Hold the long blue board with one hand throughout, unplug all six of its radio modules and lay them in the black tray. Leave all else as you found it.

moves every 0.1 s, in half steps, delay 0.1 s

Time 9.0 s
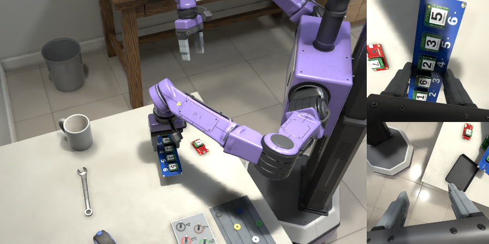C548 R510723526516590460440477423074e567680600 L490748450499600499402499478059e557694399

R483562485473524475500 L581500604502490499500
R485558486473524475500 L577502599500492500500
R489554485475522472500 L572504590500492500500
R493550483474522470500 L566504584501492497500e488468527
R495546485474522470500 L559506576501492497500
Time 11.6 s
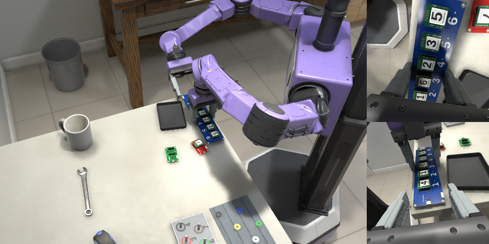C548 R508754512533540415407500464074e558718607 L519757487500600500407500463059e550681412

hold
hold
R500500500500500500460 L500500500500500500515
R500500500500500500460
R500500500500500500460
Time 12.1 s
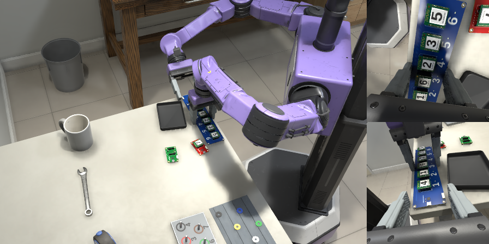C548 R509755512533541415407500464059e558718607 L519758487500600500407500463061e550681412

R500500500500500500490
R500500500500500500490
R500500500500500500490
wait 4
L502484499e503502495
L503468495
L509454481
L517450461500500500460
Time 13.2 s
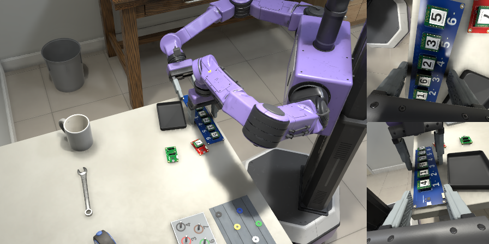C548 R509755512533541415407500463059e558718607 L519756487500600500407500463074e551681412

L524456444500502500460e547530441
L530466434500502500473e544556432
L531480432e538576434
L528490437e533582439
L525498446e527580452
